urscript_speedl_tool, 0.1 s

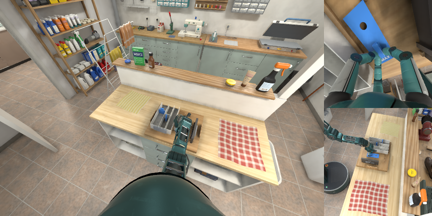R 134 812 495, 3 100 8, 16 8 -98, 6, tips 0 -6 151, 19 11 153, -5 3 150. Base. Camera 869, 0 75 66, 100 0 0

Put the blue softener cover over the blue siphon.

speedl(in_tool([0.000, 0.000, 0.000, 0.00, 0.00, 0.00]), a=5)
rq_move(197)
set_thumb([0.000, 0.000, 0.000])
set_index([0.000, 0.000, 0.000])
set_middle([0.000, 0.000, 0.000])
set_base([0.000, 0.000, 0.00])
